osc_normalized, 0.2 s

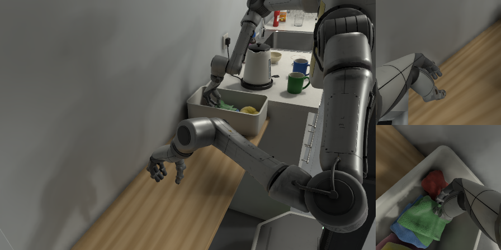R 545 -254 73, -42 -5 -91, 91 1 -42, 3, tips 18 44 133, 24 63 134, 6 63 135, -11 60 132. L 480 429 203, 0 0 -100, -99 14 0, 40, tips 14 -23 134, 25 -78 136, 7 -79 135, -11 -79 131. Camera 139 1014 818, 35 -77 -54, -92 -38 -6

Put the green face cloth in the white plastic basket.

[-0.002, 0.002, 0.008, 0.000, 0.000, 0.000, 1.00, 0.000, 0.000, 0.000, 0.000, 0.000, 0.000, 0.000, 0.000, 0.000, 0.000, 0.000, 0.000, 0.000, 0.000, 0.000, 0.000, 0.000, 0.000, 0.23, 0.000, 0.000, 0.000, 0.000, 0.000, 0.000, 0.000, 0.000, 0.000, 0.000, 0.000, 0.000]
